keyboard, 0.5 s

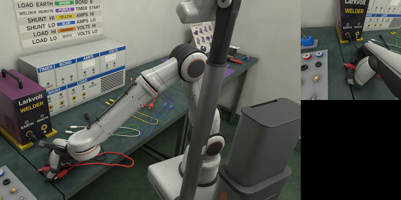R -343 718 676, -47 87 -15, -28 2 96, 11, tips 24 43 155, 25 90 156, 9 61 105, -14 57 93, -31 56 84. Base. Camera 717, 4 49 87, 100 -8 0

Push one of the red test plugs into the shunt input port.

> x4 index 0 -3 0
